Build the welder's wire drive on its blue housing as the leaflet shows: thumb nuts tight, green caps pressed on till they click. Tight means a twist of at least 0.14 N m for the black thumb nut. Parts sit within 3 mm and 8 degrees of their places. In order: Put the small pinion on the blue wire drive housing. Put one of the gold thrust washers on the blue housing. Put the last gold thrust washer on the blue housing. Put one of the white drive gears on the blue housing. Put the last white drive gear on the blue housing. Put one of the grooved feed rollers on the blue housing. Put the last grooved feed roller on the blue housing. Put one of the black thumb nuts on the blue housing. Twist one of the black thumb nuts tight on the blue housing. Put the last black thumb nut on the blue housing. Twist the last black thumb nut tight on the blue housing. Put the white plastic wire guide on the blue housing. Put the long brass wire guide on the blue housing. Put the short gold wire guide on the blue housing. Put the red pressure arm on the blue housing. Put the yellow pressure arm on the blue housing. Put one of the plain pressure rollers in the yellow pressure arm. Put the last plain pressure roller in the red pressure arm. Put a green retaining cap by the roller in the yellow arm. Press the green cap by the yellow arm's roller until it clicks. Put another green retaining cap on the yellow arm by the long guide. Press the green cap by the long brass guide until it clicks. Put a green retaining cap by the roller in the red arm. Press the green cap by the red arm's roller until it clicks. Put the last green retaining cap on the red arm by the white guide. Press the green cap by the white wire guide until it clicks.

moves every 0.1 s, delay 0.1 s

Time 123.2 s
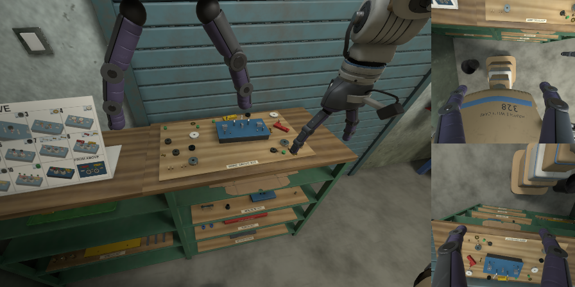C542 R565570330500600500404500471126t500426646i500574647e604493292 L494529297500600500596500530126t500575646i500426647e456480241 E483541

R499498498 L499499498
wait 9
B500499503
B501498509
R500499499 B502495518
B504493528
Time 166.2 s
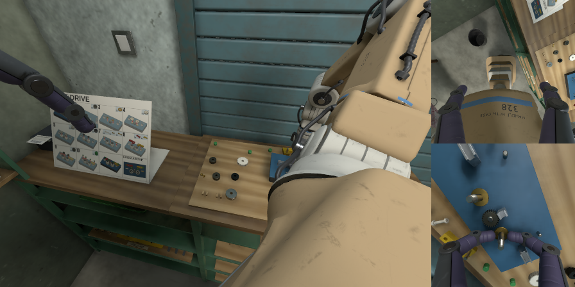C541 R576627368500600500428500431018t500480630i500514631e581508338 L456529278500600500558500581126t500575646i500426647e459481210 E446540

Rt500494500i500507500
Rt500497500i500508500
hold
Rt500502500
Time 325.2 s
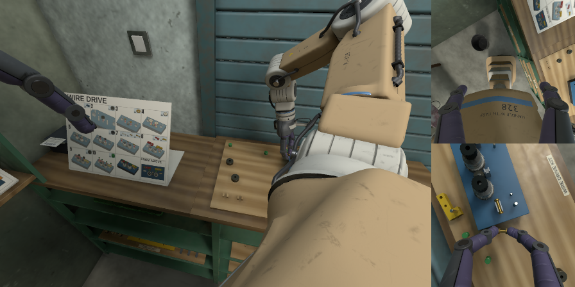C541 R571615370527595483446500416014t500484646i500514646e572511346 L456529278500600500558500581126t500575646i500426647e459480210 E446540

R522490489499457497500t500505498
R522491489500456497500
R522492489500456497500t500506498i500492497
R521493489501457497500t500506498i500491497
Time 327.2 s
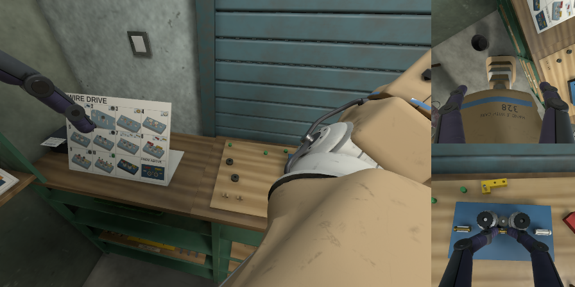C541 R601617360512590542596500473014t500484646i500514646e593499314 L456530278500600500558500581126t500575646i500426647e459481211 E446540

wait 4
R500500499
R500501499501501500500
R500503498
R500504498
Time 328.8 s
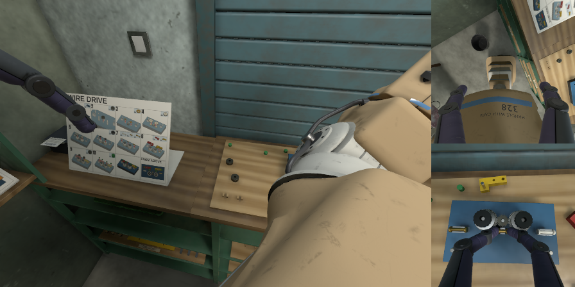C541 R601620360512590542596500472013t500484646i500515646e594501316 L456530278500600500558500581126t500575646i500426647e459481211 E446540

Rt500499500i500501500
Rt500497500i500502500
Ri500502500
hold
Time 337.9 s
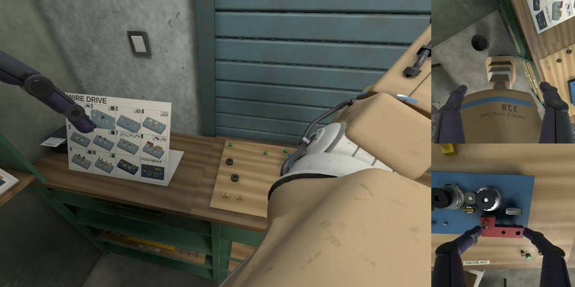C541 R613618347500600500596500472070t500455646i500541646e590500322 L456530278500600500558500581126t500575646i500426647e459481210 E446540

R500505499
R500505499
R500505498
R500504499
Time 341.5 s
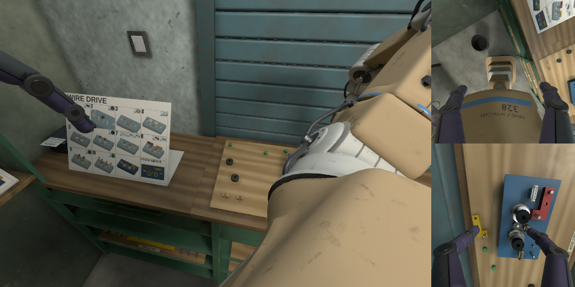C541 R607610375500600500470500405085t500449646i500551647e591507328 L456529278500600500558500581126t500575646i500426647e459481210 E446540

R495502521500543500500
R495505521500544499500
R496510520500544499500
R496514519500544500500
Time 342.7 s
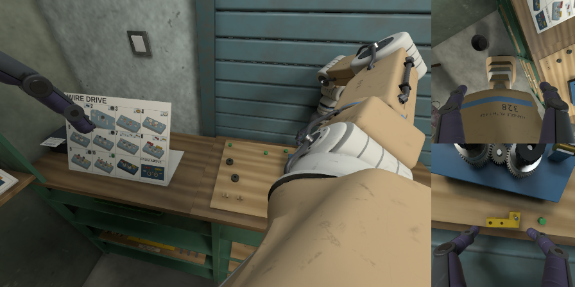C541 R603623394499600500400499510085t500449646i500551647e587530344 L456529278500600500558500581126t500575646i500426647e459480210 E446540

hold
hold
R500498498
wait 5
R500508498
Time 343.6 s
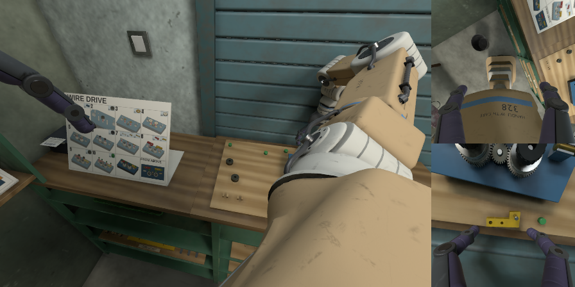C541 R603622395500600500400500509085t500449646i500551647e587530344 L456529278500600500558500581126t500575646i500426647e459480210 E446540

R500517498500500499500
R500520498
R500516498
R500511497
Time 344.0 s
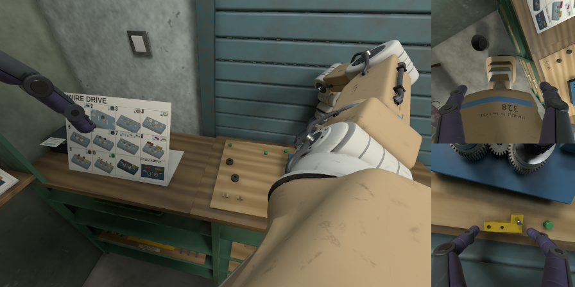C541 R603629395500600500400500509085t500449646i500551647e587534345 L456529278500600500558500581126t500575646i500426647e459480210 E446540

R500506498t500505500i500495500
R500502498
Ri500495500
R500499498i500495500
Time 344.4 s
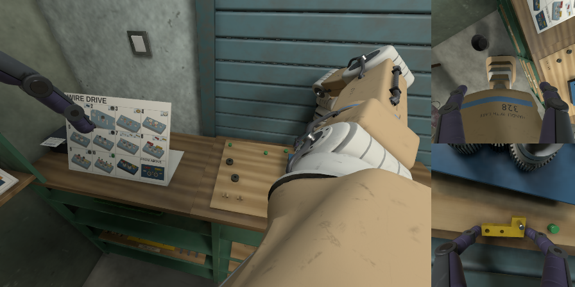C541 R603632395500600500400500509077t500453646i500547647e587536345 L456529278500600500558500581126t500575646i500426647e459480210 E446540

Rt500501500i500495500
Rt500502500i500495500
Rt500501500i500495500
Rt500508500i500485499
Rt500515498i500476496
Rt500517498i500475496
Rt500519498i500473495
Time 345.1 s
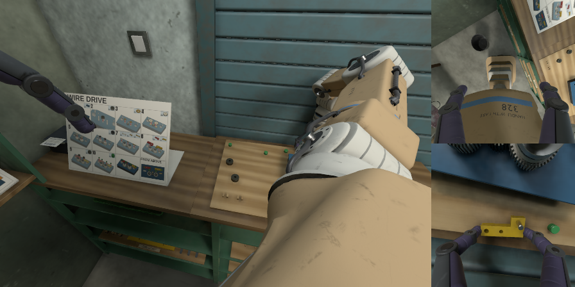C541 R603632395500600500400500509070t500455646i500542647e587536345 L456529278500600500558500581126t500575646i500426647e459480210 E446540

hold
hold
R500498497
hold
R499498497
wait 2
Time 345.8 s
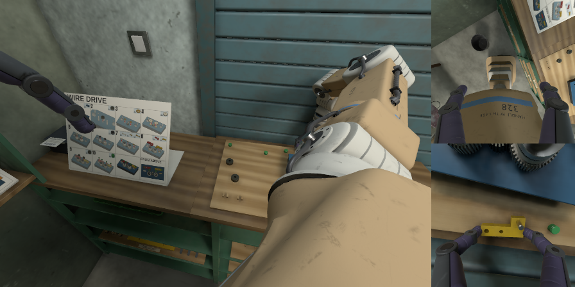C541 R603632394500600500400500510070t500455646i500542646e587536345 L456529278500600500558500581126t500575646i500426647e459480210 E446540

hold
R500485498
R500473497500498500500
R498465491500486500500
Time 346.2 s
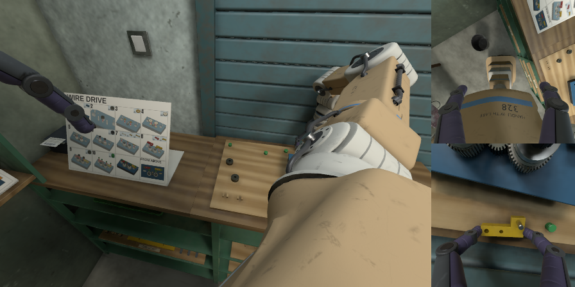C541 R603629394501600500400501509070t500455646i500542646e587535345 L456529278500600500558500581126t500575646i500426647e459480210 E446540

R494465485500472501500
R492468482500462501500
R492473482500457500500
R492478483499455500500e500477488
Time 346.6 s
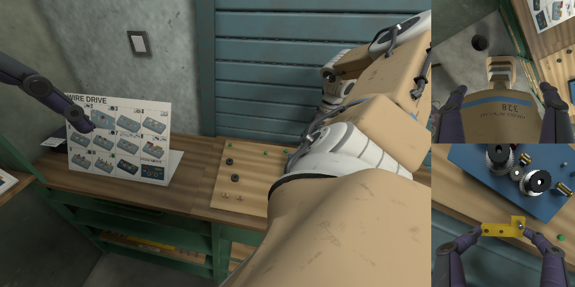C541 R600616389500600501405500468070t500455646i500542646e589522339 L456529278500600500558500581126t500575646i500426647e459480210 E446540

R493482483499455500500
R493487482500455501500
R492492480500455500500
R491495479500456500500
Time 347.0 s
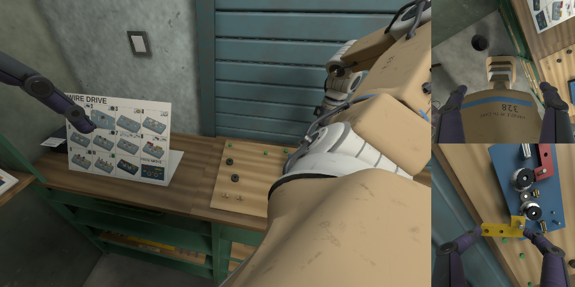C541 R597610383500600500444501417070t500455646i500542646e590512333 L456530278500600500558500581126t500575646i500426647e459480210 E446540

R490496479499455500500
R491497480499456501500
R491498479500456501500
R491498478500456500500
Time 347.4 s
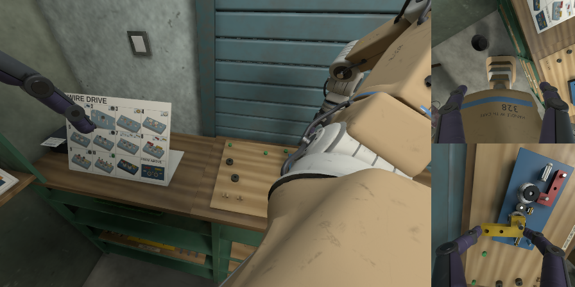C541 R593609375500600500506500400070t500455646i500542646e588504329 L456530278500600500558500581126t500575646i500426647e459481210 E446540

R491498477500455500500
R489497477500455500500
R489498476500456500500
R488498474499455500500
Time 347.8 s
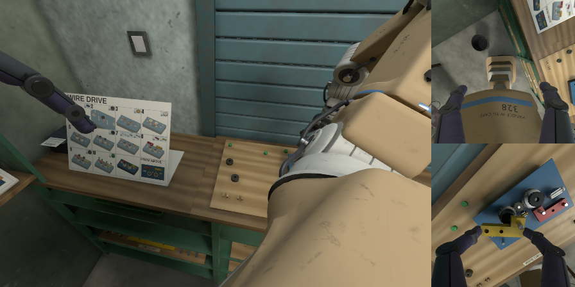C541 R589609366501600501564500423070t500455646i500542646e585498325 L456530278500600500558500581126t500575646i500426647e459481210 E446540

R488500473499457501500
R490507478500467501500
R493515484500479501500
R497517492500490500500
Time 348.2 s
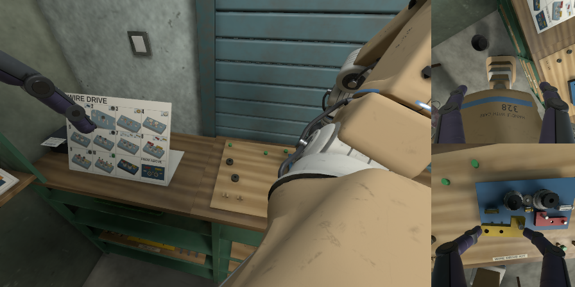C541 R585612357500600500594500467070t500455646i500542646e583494323 L456530278500600500558500581126t500575646i500426647e459481210 E446540

R499513496
R500506498
hold
hold
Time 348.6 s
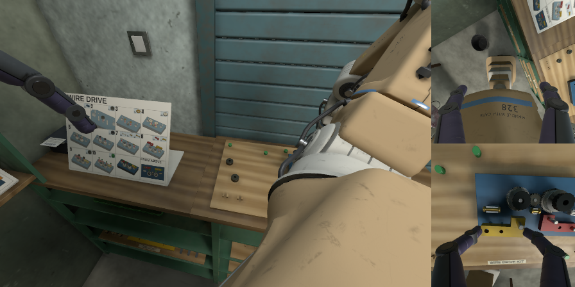C541 R584617355500600500596500472070t500455646i500542646e584497325 L456530278500600500558500581126t500575646i500426647e459481210 E446540

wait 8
R501499499
hold
R500498499
R500498499
hold
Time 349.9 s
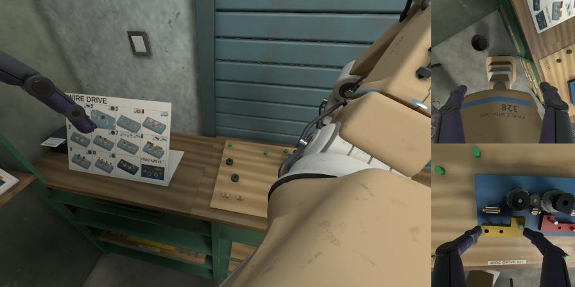C541 R584617356500600500596500472070t500455646i500542646e584497326 L456530278500600500558500581126t500575646i500426647e459481210 E446540

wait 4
R500499498500499500500
R501500498
R501501497500499501500
R500503498
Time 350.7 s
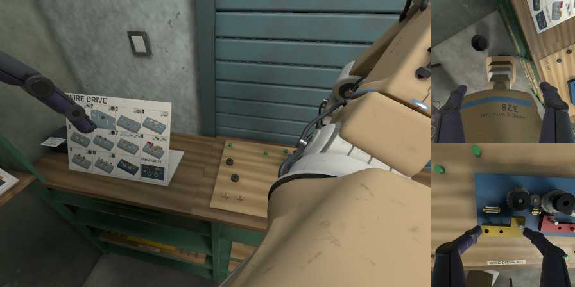C541 R584617356500600500596500473070t500455646i500542646e584498326 L456530278500600500558500581126t500575646i500426647e459481210 E446540

R500504498
R500504499
R500504499
R500504499
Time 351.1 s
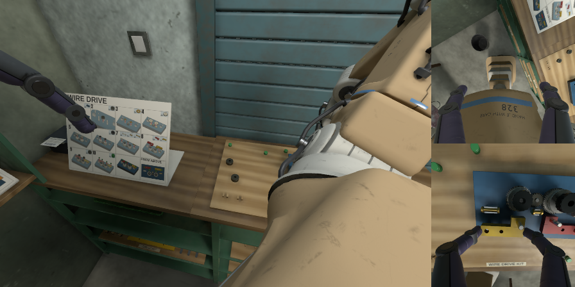C541 R584619355500600500596500473070t500455646i500542646e585499327 L456530278500600500558500581126t500575646i500426647e459481210 E446540

R500504499
R500504499
R500504498
R500505498
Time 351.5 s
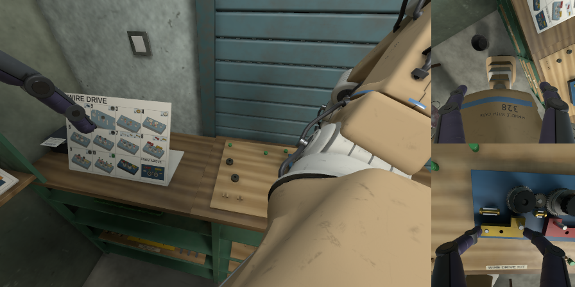C541 R584622355500600500596500473070t500455646i500542646e585501328 L456530278500600500558500581126t500575646i500426647e459481210 E446540

R501503498
R501501499
hold
hold
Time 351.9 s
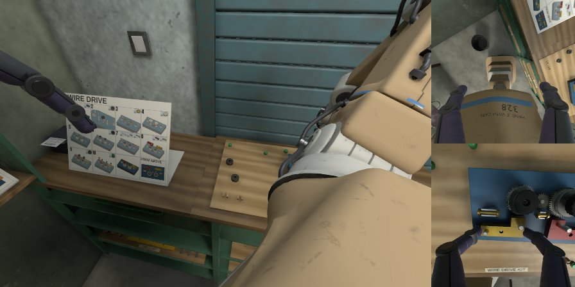C541 R585624355500600500596500473070t500455646i500542646e586502329 L456530278500600500558500581126t500575646i500426647e459481210 E446540

hold
Rt500510499i500486498
R500498499t500501500i500500501
Rt500498500i500502500
Rt500496500i500504500
Rt500495500i500506500
Ri500505500
Rt500499500i500503500
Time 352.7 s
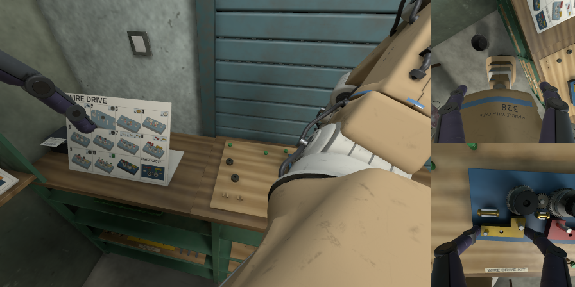C541 R585623356500600500596500473078t500451646i500546647e586502329 L456530278500600500558500581126t500575646i500426647e459481210 E446540

hold
R500498498t500501500
R500497498
R500490499
R500480499
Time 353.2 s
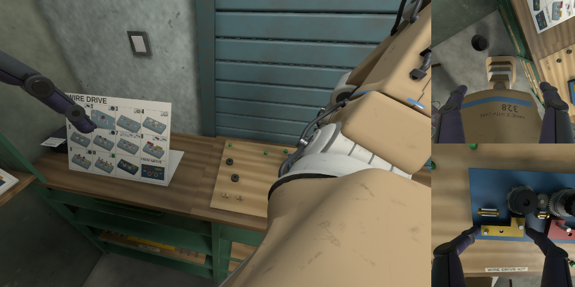C541 R584623355500600500596500473082t500450646i500549647e586502329 L456530278500600500558500581126t500575646i500426647e459481210 E446540

R499471499t500512500i500488500
R496468500
R487475503i500488500
R473490508t500509500i500488500
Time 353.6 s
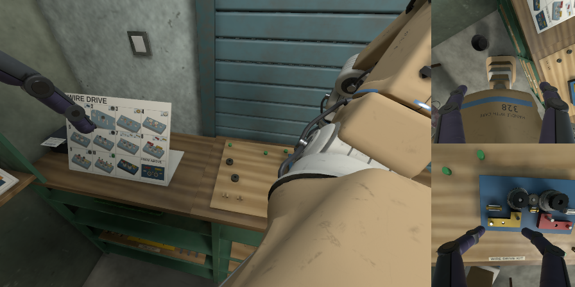C541 R583612356500600500596500473062t500461646i500540647e583495323 L456530278500600500558500581126t500575646i500426647e459481210 E446540

R459501514499499500500t500504500i500497500
R448507517t500505499i500492498
R441509519500499500500t500504500i500495500
R439510519t500505500i500495500
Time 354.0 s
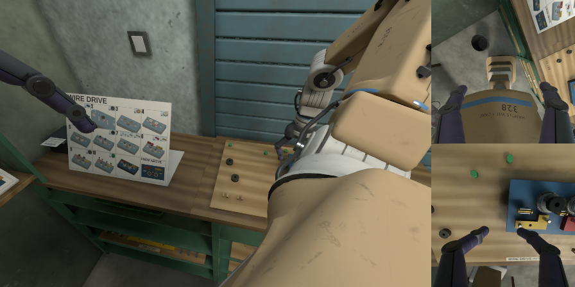C541 R565613362500600499597500474047t500467646i500531646e577495329 L456530278500600500558500581126t500575646i500426647e459481210 E446540

R439509519
R439509520501499501500t500506499i500491498
R440509520t500501500i500499500
R444508518501499501500e462517525
